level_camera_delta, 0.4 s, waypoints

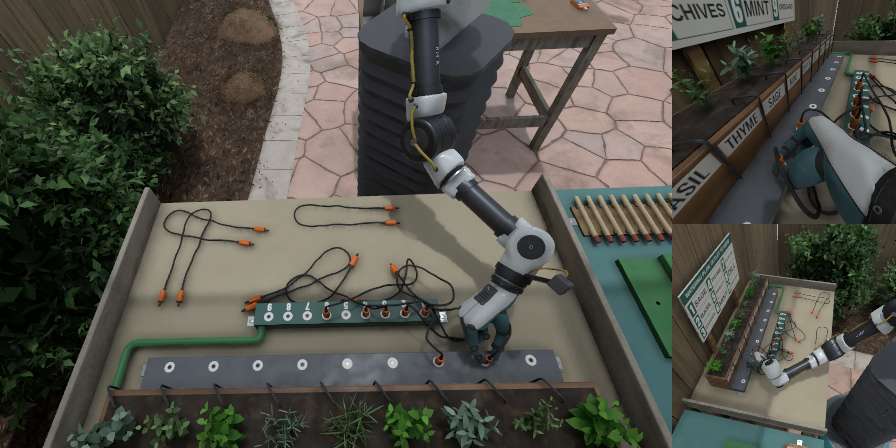R 259 701 164, 15 76 -64, -98 2 -20, 2, tips 17 35 124, 16 58 125, 6 45 63, -10 43 56, -22 42 51. Base. Camera 758, -4 83 56, 100 4 0

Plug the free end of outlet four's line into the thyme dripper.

R500511502501500500498t502528488i505472487m500500501r500500500l500500500 B500500500
